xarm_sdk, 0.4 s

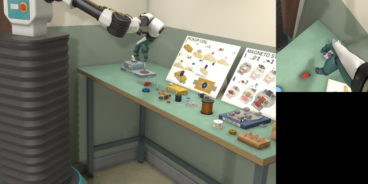R 389 -446 147, 0 1 -100, 47 88 1, 61, tips 15 9 124, 24 85 126, 7 85 126, -10 40 66, -21 39 60. Base. Camera -1481 -1320 569, 86 41 -29, 44 -90 3
arm.set_servo_cartesian([389.4, -445.9, 147.1, 179.3, -0.1, 151.7])
arm.set_gripper_position(542)
arm.move_thumb(15.2, 8.7, 124.1)
arm.move_index(24.1, 84.8, 125.6)
arm.move_middle(6.6, 84.9, 125.5)
arm.move_ring(-9.8, 40.1, 66.0)
arm.move_little(-21.5, 39.1, 59.8)
base.move(0.0, 0.0, 0.0)

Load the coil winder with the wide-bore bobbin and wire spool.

arm.set_servo_cartesian([310.5, -501.3, 119.8, 179.7, 0.1, 177.8])
arm.set_gripper_position(544)
arm.move_thumb(15.3, 8.8, 124.1)
arm.move_index(24.1, 85.7, 125.5)
arm.move_middle(6.6, 86.0, 125.5)
arm.move_ring(-9.8, 40.2, 66.2)
arm.move_little(-20.8, 38.9, 59.4)
base.move(0.0, -0.1, 0.0)
